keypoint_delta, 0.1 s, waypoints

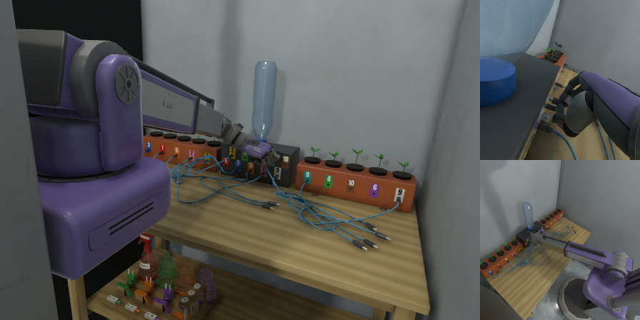R 127 366 1112, 42 88 19, 83 -30 -47, 0, tips 16 37 104, 20 57 102, 7 32 69, -8 29 64, -17 31 56. Base. Camera 444, 1 30 96, 100 -5 0

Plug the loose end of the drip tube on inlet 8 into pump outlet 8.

R503500504497501500498501500t506525481i505480484m500500500r499499499l501500501 B500500500
